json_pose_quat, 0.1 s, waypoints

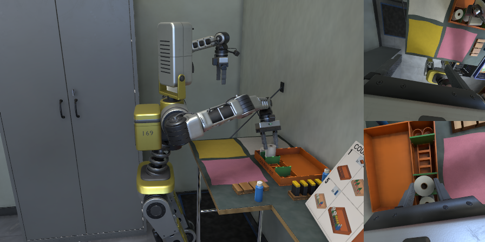R 514 32 98, 8 -39 -92, -98 -18 0, 47. L 310 258 388, 0 0 -100, 0 -100 0, 110. Base. Camera -30 -1273 674, 8 95 -31, 100 -9 -1
{"right": {"position": [0.514, 0.032, 0.098], "rotation": [0.128, 0.752, -0.627, 0.157], "gripper": 0.047}, "left": {"position": [0.310, 0.258, 0.388], "rotation": [0.000, 1.000, 0.000, 0.000], "gripper": 0.110}, "base": [0.000, 0.000, 0.000]}

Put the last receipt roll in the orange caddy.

{"right": {"position": [0.514, 0.032, 0.088], "rotation": [0.128, 0.754, -0.625, 0.158], "gripper": 0.042}, "left": {"position": [0.311, 0.258, 0.388]}}
